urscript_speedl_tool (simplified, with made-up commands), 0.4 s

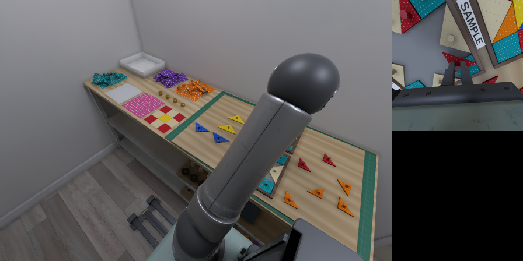R 360 603 449, 0 100 0, 88 0 47, 12. Base. Camera 1486, 0 72 69, 100 0 0

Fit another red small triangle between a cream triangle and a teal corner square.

speedl(in_tool([0.021, -0.022, 0.034, -0.01, -0.01, -0.09]), a=5)
rq_move(255)
set_base([0.000, 0.000, 0.000])
